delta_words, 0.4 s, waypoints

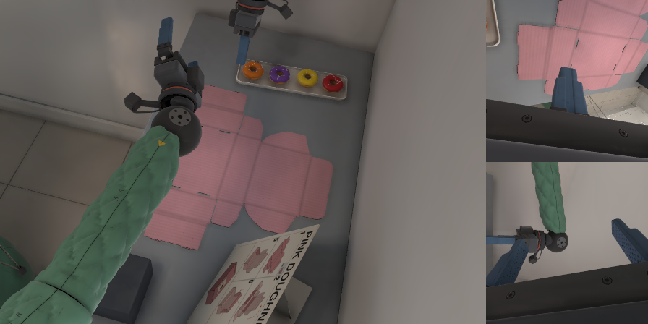R -64 730 751, -3 1 100, -40 -92 0, 110. L 69 928 925, -11 89 -44, -21 -46 -86, 0. Base. Camera 1889, 7 83 55, 100 -8 0

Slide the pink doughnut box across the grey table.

R right 50 down 39 away 53 tipnear 2 cw 18 tipleft 42 L right 0 B500500500
